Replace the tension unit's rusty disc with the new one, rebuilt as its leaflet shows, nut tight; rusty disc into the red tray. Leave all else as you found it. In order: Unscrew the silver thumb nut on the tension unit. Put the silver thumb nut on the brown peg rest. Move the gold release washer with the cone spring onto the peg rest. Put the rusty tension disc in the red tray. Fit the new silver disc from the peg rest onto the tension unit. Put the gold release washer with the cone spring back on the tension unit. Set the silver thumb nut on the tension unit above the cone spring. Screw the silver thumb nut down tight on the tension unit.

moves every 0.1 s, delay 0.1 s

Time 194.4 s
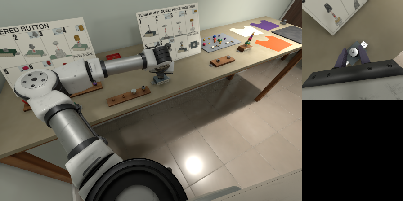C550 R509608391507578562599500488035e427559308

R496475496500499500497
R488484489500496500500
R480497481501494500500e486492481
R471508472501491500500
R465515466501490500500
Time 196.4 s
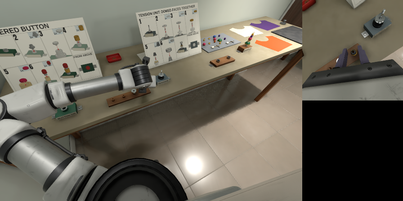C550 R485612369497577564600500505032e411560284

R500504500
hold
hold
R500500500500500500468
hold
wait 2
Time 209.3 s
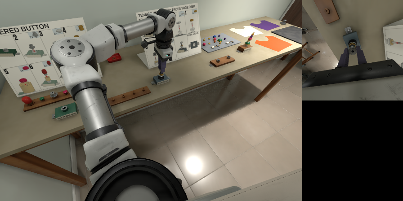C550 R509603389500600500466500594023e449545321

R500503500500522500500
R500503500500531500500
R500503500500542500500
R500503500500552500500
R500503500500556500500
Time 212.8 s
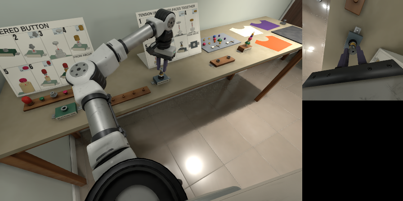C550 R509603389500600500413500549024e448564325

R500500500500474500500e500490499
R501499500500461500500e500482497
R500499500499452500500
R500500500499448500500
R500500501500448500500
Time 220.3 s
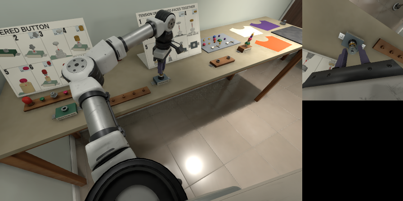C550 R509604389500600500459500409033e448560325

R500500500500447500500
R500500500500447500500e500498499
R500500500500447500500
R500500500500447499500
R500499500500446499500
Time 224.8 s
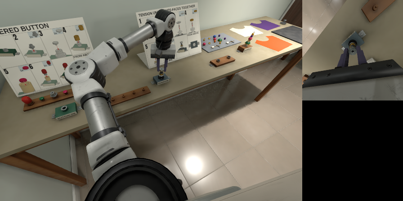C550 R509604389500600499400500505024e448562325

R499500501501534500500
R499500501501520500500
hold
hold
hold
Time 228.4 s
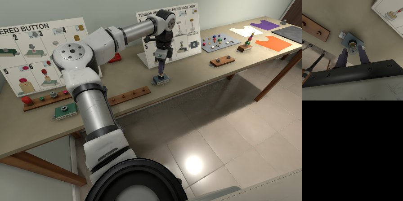C550 R509604389500600500521500598033e449548322

R500500500500497500500
R500500500500513500500
R500500500500526500500
R500500500500539500500
R500500500500549500500
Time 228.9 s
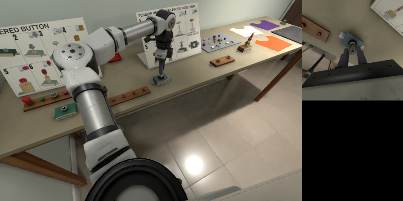C550 R509604389500600500537500593024e449548322

R500500500500553500500
R500500500500553500500
R500500500500553500500
R500500500500553500500
R499500499500553500500
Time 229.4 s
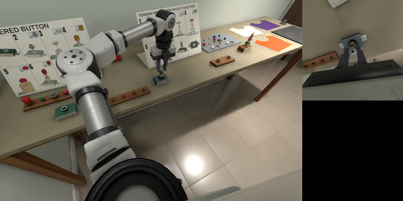C550 R509604389500600500597500523024e448553323

R499500499500553500500
R499500499500553500500
R499500500500553500500
R499500500500554500500
R499500500500553500500
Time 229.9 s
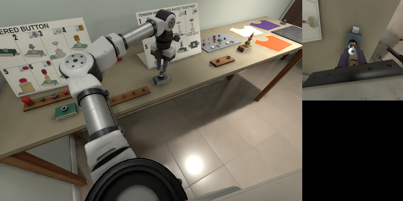C550 R509604389500600500580500440024e448556324

R499500500500553500500
R499500500500553500500
R499500500500553500500
R499500500501553500500
R499500500501553500500
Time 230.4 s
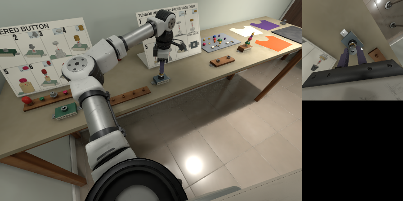C550 R509604389500600500484500401024e448559325

R499500500500553500500
R499500500500553500500
R499500500500554500500
R499500500500554500500
R499500500501553500500
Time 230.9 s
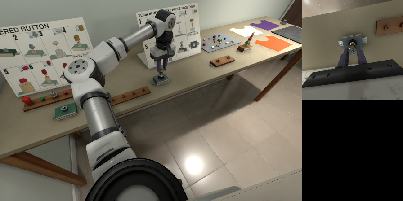C550 R509604389500600500409500459024e448561325

R499500500501553500500
R499500500500552500500
R499500500500544500500
R499500500500534500500
R499500500500520500500
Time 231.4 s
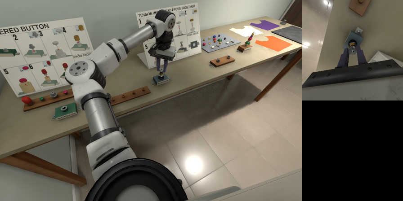C550 R509604389500600500408500539024e448563325

hold
hold
hold
R499500500500499500510
R499500500500496500509
R499500500500485500500e499504500
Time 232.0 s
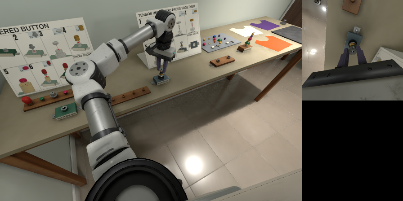C550 R509604389500600500416500555024e448563325

R499500500500473500500
R500500500500460500500
R501500500500451500500
R501500500500447500500
R500500500500447500500
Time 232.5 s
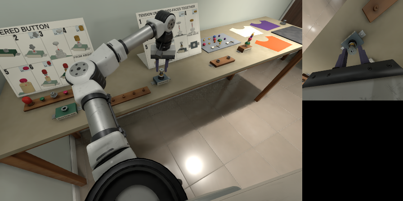C550 R509605389500600500400500492033e448564325

R500500500500447500500
R500500500500447499500
R500500500500447499500
R500500500499447500500
R500500500499447500500
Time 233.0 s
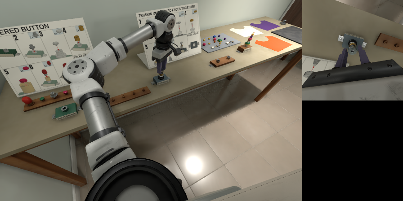C550 R509605389500600500451500413033e447561325

R500500500500447500500
R500500500500447500500
R500500500500447500500
R500500500500447500500
R500500500500446500500e500497499
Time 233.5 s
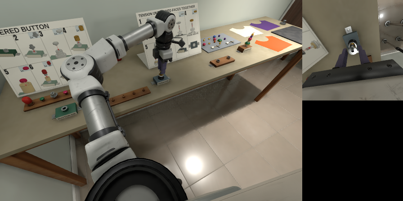C550 R509605389500600500545500410033e448558324

R500500500500446500500
R500500500500447500500
R500499500500447500500
R500500500500447500500
R500500500500447500500
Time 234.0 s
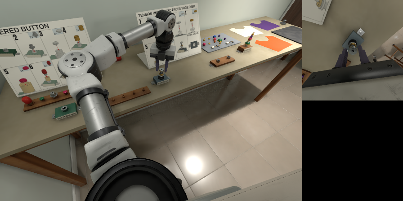C550 R509604389500600500599500488033e448555324

R500500500500447500500
R500500500500447500500
R500500500500447500500
R500500500500447500500
R500500500500448500500e501495499
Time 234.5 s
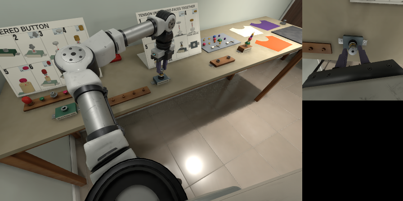C550 R509604389500600500566500575033e448551323

R500500500500455500500
R500500500500466499467
R500499500500481500500
R500500500500496500500
R500500500500514500500
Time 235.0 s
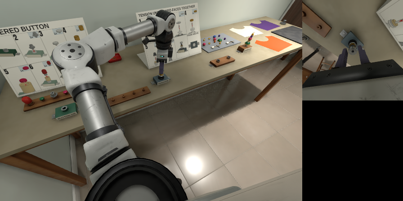C550 R509604389500600500511500599033e449548322

R500500500500528500500
R500500500500541500500
R500500500500551500500
R500500500500555500500
R500500500500555500500
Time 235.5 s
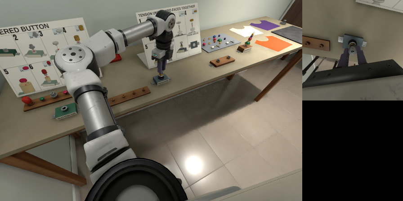C550 R509604389500600500571500571023e448551323

R499500500500555500500
R499500500500556500500
R499500500500556500500
R500500500501555500500
R499500500501555500500
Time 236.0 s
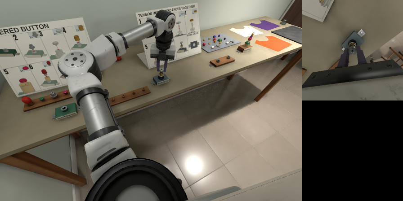C550 R509605389500600500597500477023e448555324

R499500500500555500500
R499500500500555500500
R499500500500556500500
R499500500500556500500
R499500500500555500500
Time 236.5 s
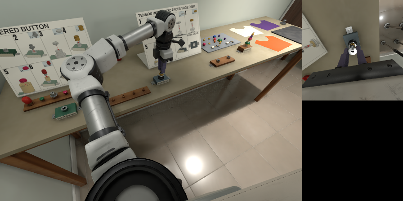C550 R509605389500600500531500405023e448558324

R499500500500555500500
R499500500500554500500
R499500500501547500500
R499500500501538500500
R499500500500529500500
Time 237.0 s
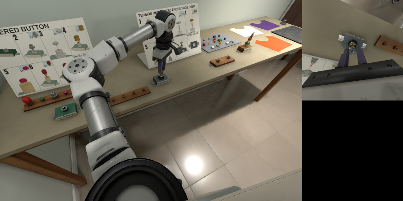C550 R509605389500600500442500419023e448560325

R499500500500523500500
R499500500500521500500
R499500500500521500500
R499500500500521500500
R499500500500521500500
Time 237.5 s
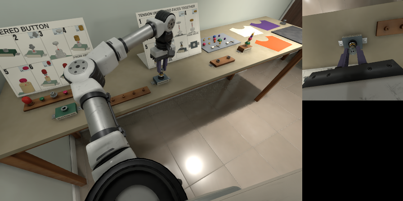C550 R509605389500600500413500450023e448561325

R499500500500521500500
R499500500501521500500
R499500500501521500500
R499500500500521500500
R499500500500521500500e500506501
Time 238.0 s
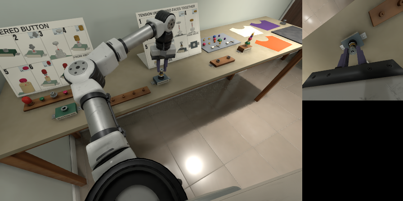C550 R509605389500600500401500487023e447562325

R499500500500521500500
R500500500500500500500
hold
hold
hold
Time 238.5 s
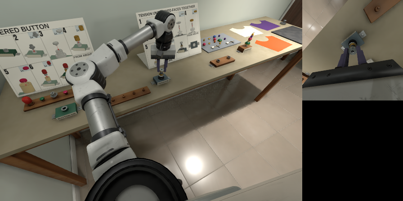C550 R509605389500600500400500499023e448564325

hold
R500500500500501500500
R500500500500511500500
R500500500500522500500
R500500500500528500500
R500500500500528500500
R500500500500518500500
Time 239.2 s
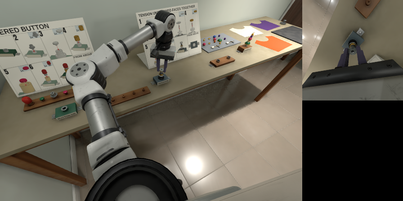C550 R509605389500600500404500529023e448564325

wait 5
R500500499
hold
R500500499500501500500
hold
hold
R500500499500501500512
hold
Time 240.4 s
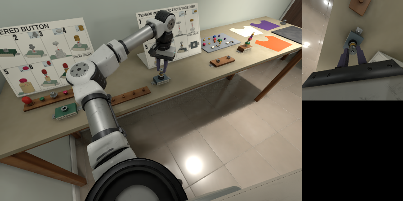C550 R509605389500600500408500539024e448564325

hold
hold
hold
hold
R500495500500500500509
R500486500e502487499
